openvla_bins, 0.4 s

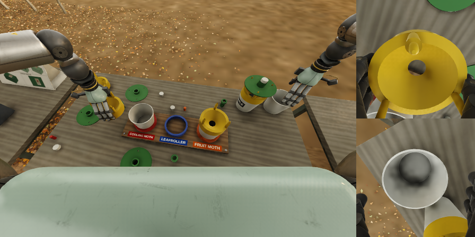R 597 -140 635, -1 50 87, -51 75 -43, 126, tips 0 -83 140, 23 82 142, 0 82 142, -23 82 142. L -352 -57 609, 0 50 87, -17 -85 49, 126, tips 0 78 143, 23 -64 146, 0 -67 146, -23 -63 146. Base. Head 0 60. Camera 627, 0 -49 -87

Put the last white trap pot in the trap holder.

128 130 132 128 128 128 255 128 128 128 128 128 128 128 128 128 128 128 128 128 125 123 128 128 128 227 128 128 128 128 128 128 128 128 128 128 128 128 128 128 128 128 128
